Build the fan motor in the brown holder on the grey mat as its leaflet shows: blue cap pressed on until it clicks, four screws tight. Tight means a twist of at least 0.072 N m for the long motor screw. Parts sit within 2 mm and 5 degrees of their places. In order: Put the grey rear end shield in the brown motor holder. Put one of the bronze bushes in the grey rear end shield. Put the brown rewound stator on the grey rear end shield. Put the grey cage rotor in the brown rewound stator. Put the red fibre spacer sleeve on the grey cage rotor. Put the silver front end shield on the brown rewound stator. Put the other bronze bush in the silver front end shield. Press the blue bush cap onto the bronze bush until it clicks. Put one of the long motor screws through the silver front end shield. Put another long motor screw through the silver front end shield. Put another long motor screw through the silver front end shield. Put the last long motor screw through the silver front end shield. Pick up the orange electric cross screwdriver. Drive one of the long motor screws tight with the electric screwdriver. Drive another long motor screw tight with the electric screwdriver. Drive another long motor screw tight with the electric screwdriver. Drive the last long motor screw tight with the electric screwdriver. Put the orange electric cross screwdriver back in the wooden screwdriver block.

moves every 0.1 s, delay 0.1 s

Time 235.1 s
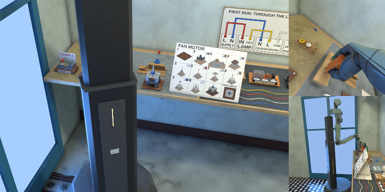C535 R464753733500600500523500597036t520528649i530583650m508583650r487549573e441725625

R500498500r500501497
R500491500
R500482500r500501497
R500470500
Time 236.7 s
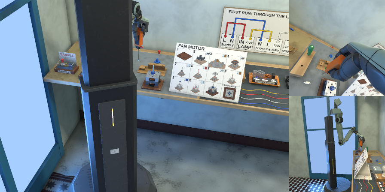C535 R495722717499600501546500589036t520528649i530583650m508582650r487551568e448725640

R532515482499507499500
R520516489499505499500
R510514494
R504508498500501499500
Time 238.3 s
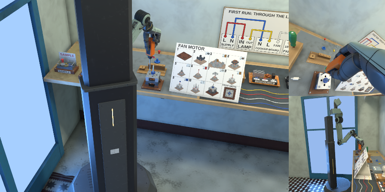C535 R511733709499600500557501582036t519528649i530582650m508582649r487551568e445725636

R500511500499500500500
R500511500
hold
hold
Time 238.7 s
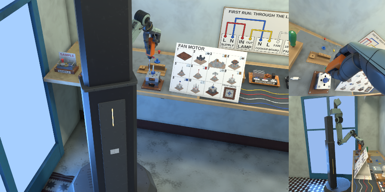C535 R511733709500600499557501582035t519528649i530582650m508582649r487551568e445725636

hold
hold
R500509500500501500500
R500509500
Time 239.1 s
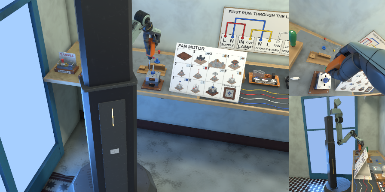C535 R511734709500600499557501582036t519527649i530582650m508582649r487551568e445726635

hold
hold
hold
hold
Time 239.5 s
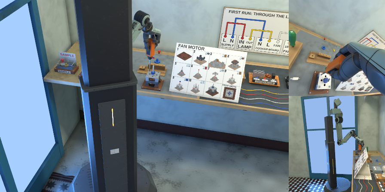C535 R511734709500600500557500582036t519527649i530582650m508582649r487551568e444726635

hold
hold
R500508500499501501500
hold
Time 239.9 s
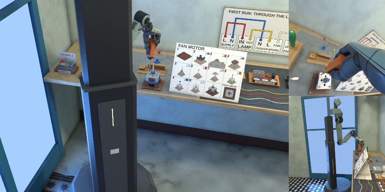C535 R511734709500600500557500582036t519527649i530582650m508582649r487551568e444726635

R500508500
hold
hold
R500508499500501500500
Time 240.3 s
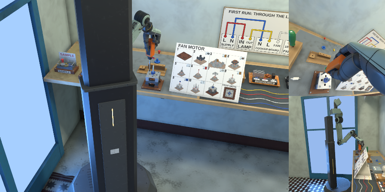C535 R511734709499600499558501582036t519527649i530582650m508582649r487551568e445726635

hold
hold
hold
hold
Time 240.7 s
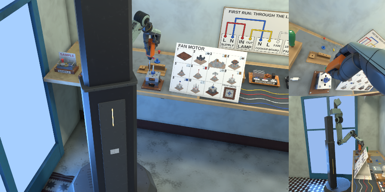C535 R511735709499600500558501581036t519527649i530582650m508582649r487551568e444726635

R500507500
hold
Rt510532491i498487497m499484495r500501500
hold
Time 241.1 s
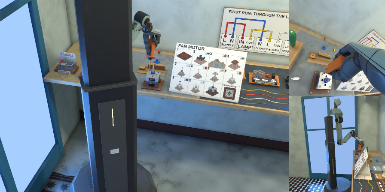C535 R510735709499600500557501582035t513526648i531579649m509583649r486551567e444726635

Rt513533491
R501508499499503500500
Rt514533491
hold
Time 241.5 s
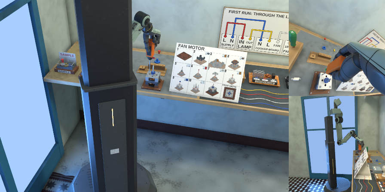C535 R510735709499600500557501582035t513526648i531579650m509583649r486552567e444726635

R501508499t516534490
hold
R501508499499503500500
Rt517534490i498488496
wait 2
R501509499499503500500t518534490
hold
R500509499499504500500t508533491i498487496m498485495
hold
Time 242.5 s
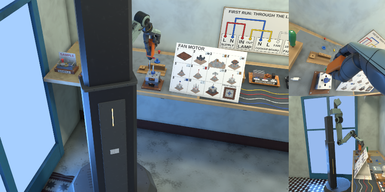C535 R510735709499600500558500582035t514526648i531579649m509583649r486552567e444726635

hold
hold
R501509499
hold
hold
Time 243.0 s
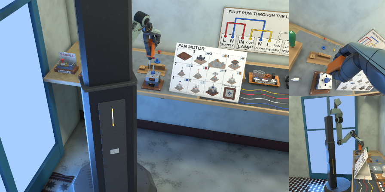C535 R510735709499600500559501581035t512527648i532579649m509583649r486552567e444726635

hold
hold
R501510499499503500500
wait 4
R501503499499496499500
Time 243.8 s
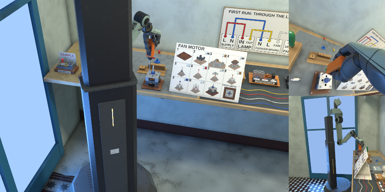C535 R510735709499600500559501580035t512526648i532578649m509583649r486552567e444726635

R500496499499490499500
R501495500499488499500
R501495500500487500500
R499496499500488500500t504532491i498485496
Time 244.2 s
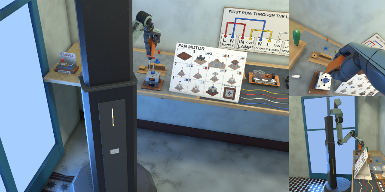C535 R511734709499600499548501587036t516527649i531580650m508583649r486552567e446726636

R499498499500489500500
R500499500500490500500
R501499500500492500500
R500499500500493500500
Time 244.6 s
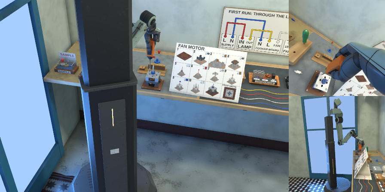C535 R510733709500600499532501595036t516527649i531580650m508583649r486552567e449725638

R499499500500493500500t503532491
R500498500500493500500
R500498500500494501500
R500499500499495501500t502532491m500485495
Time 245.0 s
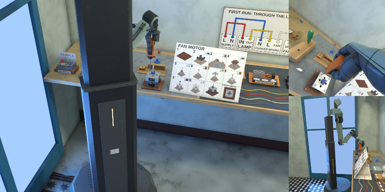C535 R510733709500600499521501598036t515527648i531580650m508583650r486552567e451725639

R500499500500496500500
R500499500500497500500
R499499499500499500500
hold
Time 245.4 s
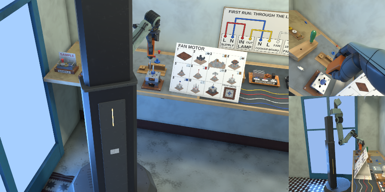C535 R510733709499600499515501599035t513527648i531580650m509583650r486552567e453725640

R500499500
hold
hold
R499494498500501500500
R499489496500503500500
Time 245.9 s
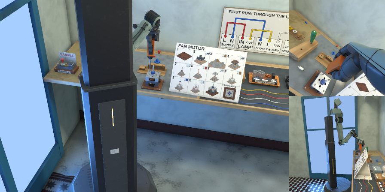C535 R510733709499600499515501599035t513527648i531580650m509583650r486552567e453725640

R498488493500507500500
R497491489500510500500
R497494486500512500500
R496496484500514500500
